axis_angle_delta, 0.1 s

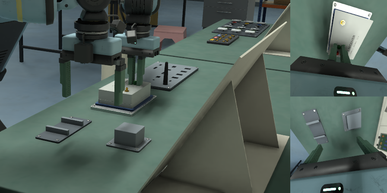R 610 -275 110, 1 0 -100, 100 5 1, 110. L 562 29 62, 1 0 -100, -100 -5 -1, 12. Base. Camera 1104 -1095 412, -39 87 -30, 90 43 5

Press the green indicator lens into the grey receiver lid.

right position: 0.0 0.0 0.0
left position: -0.1 0.0 -0.2; rotation: -0.07 1.00 -0.07 0.2; gripper: 2.5
base: 0.0 0.0 0.0
